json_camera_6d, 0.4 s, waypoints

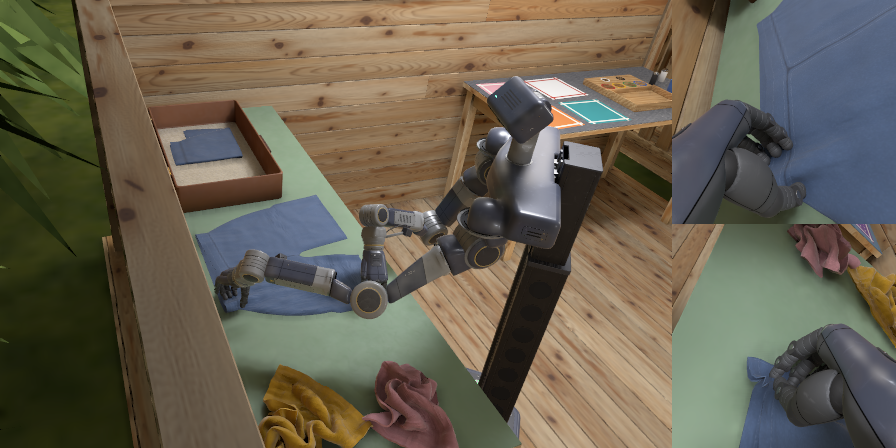R 119 209 1719, -9 82 57, 10 58 -81, 0, tips 19 50 118, 25 60 125, 4 55 123, -12 56 122, -27 58 110. L -282 212 1653, -9 81 58, 61 51 -61, 37, tips 15 -20 125, 21 -72 126, 4 -72 125, -12 -67 122, -28 -91 109. Base. Camera 1165, 9 -81 -58
{"right": {"position": [0.119, 0.209, 1.719], "rotation": [0.991, 0.017, 0.131, 0.098, 0.576, -0.812], "gripper": 0.000, "thumb": [0.019, 0.050, 0.118], "index": [0.025, 0.060, 0.125], "middle": [0.004, 0.055, 0.123], "ring": [-0.012, 0.056, 0.122], "little": [-0.027, 0.058, 0.110]}, "left": {"position": [-0.282, 0.212, 1.653], "rotation": [0.789, -0.293, 0.540, 0.607, 0.508, -0.612], "gripper": 0.037, "thumb": [0.015, -0.020, 0.125], "index": [0.021, -0.072, 0.126], "middle": [0.004, -0.072, 0.125], "ring": [-0.012, -0.067, 0.122], "little": [-0.028, -0.091, 0.109]}, "base": [0.000, 0.000, 0.000]}

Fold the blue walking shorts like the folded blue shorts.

{"right": {"position": [0.121, 0.213, 1.723], "rotation": [0.992, 0.009, 0.128, 0.098, 0.585, -0.805], "gripper": 0.000, "thumb": [0.021, 0.076, 0.102], "index": [0.020, 0.033, 0.113], "middle": [0.005, 0.045, 0.119], "ring": [-0.012, 0.052, 0.122], "little": [-0.027, 0.055, 0.110]}, "left": {"position": [-0.282, 0.218, 1.654], "rotation": [0.783, -0.297, 0.546, 0.615, 0.497, -0.612], "gripper": 0.021, "thumb": [0.015, -0.027, 0.125], "index": [0.021, -0.061, 0.125], "middle": [0.004, -0.064, 0.125], "ring": [-0.012, -0.059, 0.122], "little": [-0.028, -0.091, 0.109]}, "base": [0.000, 0.000, 0.000]}
